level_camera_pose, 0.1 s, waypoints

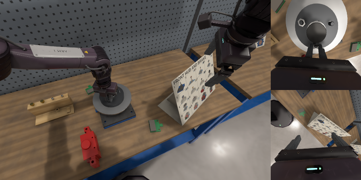R 234 262 311, 0 96 29, 19 -28 94, 110. L -149 573 408, 0 100 0, 98 0 -17, 18. Base. Head 0 50. Camera 716, 0 77 63, 100 0 0
R558566328500596529519472594110 L463643352500600500598500483018 B500500500 E500500

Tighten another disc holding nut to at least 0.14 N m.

R559566328499596529518472594110 L463643352500600500579500439000 E503500
